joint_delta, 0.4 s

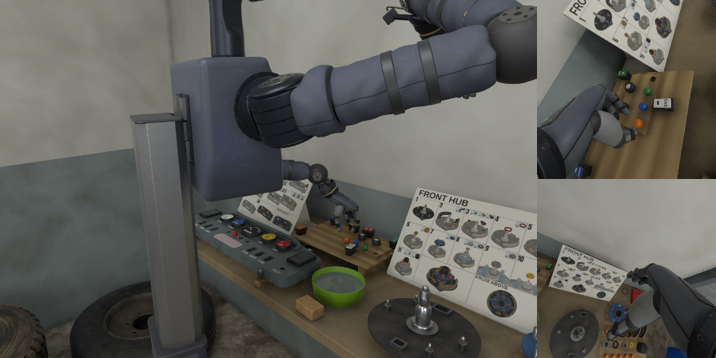R joints 110 47 -74 115 80 -98 66, 490 -165 1439, 0 0 -100, 100 0 0, 96, tips 15 -12 123, 21 106 124, 4 106 125, -13 107 122, -28 104 102. L joints 23 44 -44 92 46 -46 2, 531 232 959, 0 0 -100, -87 50 1, 15, tips 15 -26 124, 15 -68 125, 7 -44 74, -10 -40 66, -22 -39 59. Torso joints 932. Base. Camera -215 -794 1492, 39 88 -27, 91 -41 -3

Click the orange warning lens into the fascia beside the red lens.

R500500500500500500501500 L493486492460506538471499t500499500i500500500m500500500r500500500l501500499 B500500500
